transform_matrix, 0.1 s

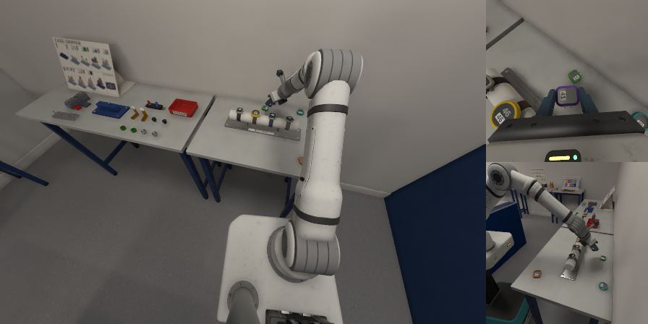R 794 72 109, 48 36 -80, 60 -80 0, 44. Camera -6 157 679, 55 5 -83, 9 -100 0
matrix: 0.641 0.598 0.482 0.794 0.478 -0.802 0.358 0.072 0.600 0.001 -0.800 0.109; gripper: 0.044

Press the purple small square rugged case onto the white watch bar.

matrix: 0.564 0.716 0.412 0.773 0.569 -0.698 0.435 0.093 0.599 -0.011 -0.801 0.126; gripper: 0.030
